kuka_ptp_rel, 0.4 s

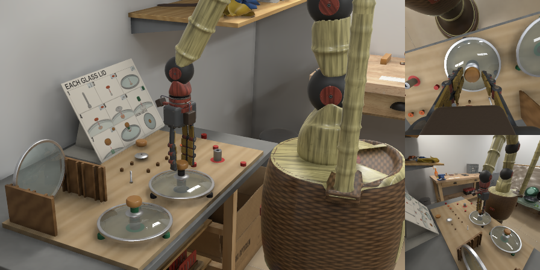R joints -1 6 32 115 -1 27 -155, 453 9 112, 0 -1 -100, 38 93 -1, 49. Torso joints 259. Base. Camera -52 1391 772, 28 -89 -37, -95 -30 1

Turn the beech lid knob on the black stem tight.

PTP_REL {A1 0.15, A2 0.01, A3 0.28, A4 0.17, A5 0.27, A6 -0.71, A7 -7.86}
GRIP(33.9)
